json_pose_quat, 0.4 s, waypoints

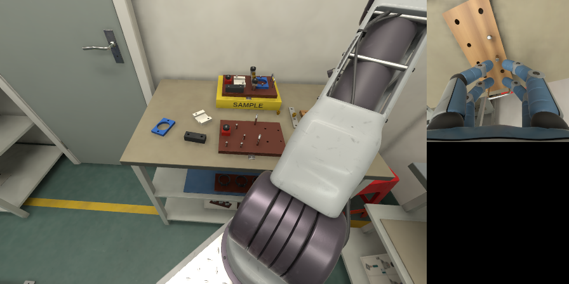R 465 -680 72, 1 -1 -100, 54 -84 1, 14, tips 18 -15 147, 18 15 147, -18 15 147, -18 -15 147. Base. Camera 287 141 543, 52 -42 -74, -63 -78 0
{"arm": {"position": [0.465, -0.680, 0.072], "rotation": [0.004, 0.960, 0.279, 0.003], "gripper": 0.014, "thumb": [0.018, -0.015, 0.147], "index": [0.018, 0.015, 0.147], "middle": [-0.018, 0.015, 0.147], "ring": [-0.018, -0.015, 0.147]}, "base": [0.000, 0.000, 0.000]}

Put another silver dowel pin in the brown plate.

{"arm": {"position": [0.465, -0.680, 0.040], "thumb": [0.018, -0.016, 0.147], "middle": [-0.018, 0.016, 0.147]}}
